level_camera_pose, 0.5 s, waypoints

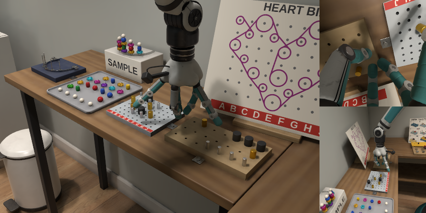R 53 417 753, 0 100 1, 41 -1 91, 16, tips 0 -16 146, 112 -37 130, 9 13 147, -10 13 146, -110 -36 132. Base. Camera 1280, 0 47 88, 100 1 0
R513604438500600501541499591016t500500500i500500500m500500500r500500500l500500500 B500500500

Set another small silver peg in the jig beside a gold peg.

R527605414500600500527500596016i499500501l497499497
